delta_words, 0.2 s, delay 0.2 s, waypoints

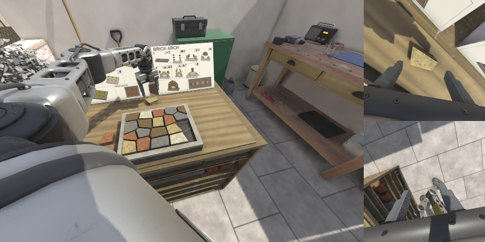R 490 285 -68, 0 100 -1, 13 -1 -99, 58. L -183 401 614, 0 100 -1, 73 0 68, 84. Base. Head 37 47. Camera 494, 0 73 68, 100 0 0

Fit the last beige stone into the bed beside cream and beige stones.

R right 0 L right 1 down 9 away 1 cw 1 B500500499 E498500
